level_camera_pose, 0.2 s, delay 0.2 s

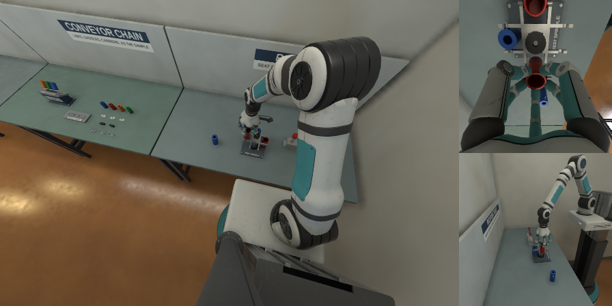R 105 727 488, 0 100 0, -93 0 -38, 32, tips 0 -24 146, 24 -8 146, 15 20 145, -14 19 146, -22 -7 145. Base. Camera 1723, 0 90 43, 100 0 0
R526682372500600500407500462032t500500500i500500500m500500500r500500500l500500500 B500500500

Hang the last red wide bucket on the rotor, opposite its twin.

R526692372500600500407500463017t500510496i485504493m495490495r507489494l512501494
